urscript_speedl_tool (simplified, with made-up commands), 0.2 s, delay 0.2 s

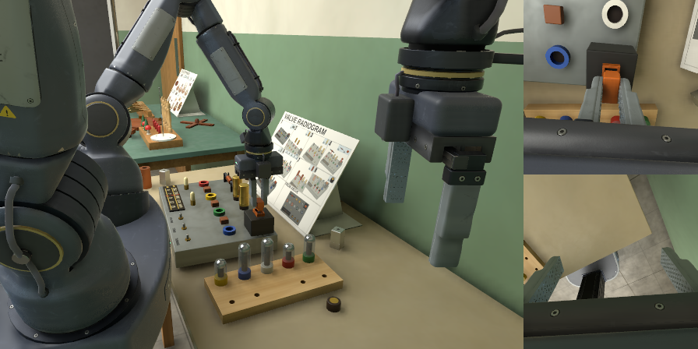R 147 164 324, 0 100 0, 1 0 -100, 110. L -4 406 887, 0 100 1, 94 0 33, 17. Base. Camera 538, 0 35 94, 100 -1 0

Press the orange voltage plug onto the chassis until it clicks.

right: speedl(in_tool([0.000, 0.000, 0.000, 0.00, 0.00, 0.00]), a=5)
right: rq_move(0)
left: speedl(in_tool([-0.004, -0.001, 0.020, 0.00, 0.00, 0.00]), a=5)
left: rq_move(235)
set_base([0.000, 0.000, 0.00])
